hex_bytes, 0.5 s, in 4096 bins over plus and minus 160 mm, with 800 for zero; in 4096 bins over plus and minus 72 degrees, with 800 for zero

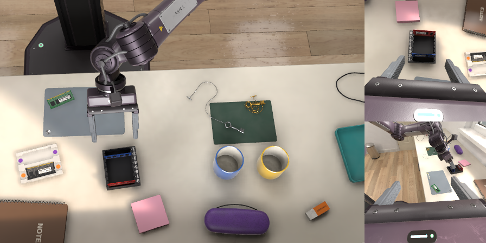R -422 939 644, 91 40 -8, -5 -8 -100, 110. L -87 1147 432, 5 80 -59, -99 -3 -12, 88. Camera 1233, 6 92 38, 100 -7 0

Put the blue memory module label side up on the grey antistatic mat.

8018008018008008000007B67FB8C88557DE7E53A3
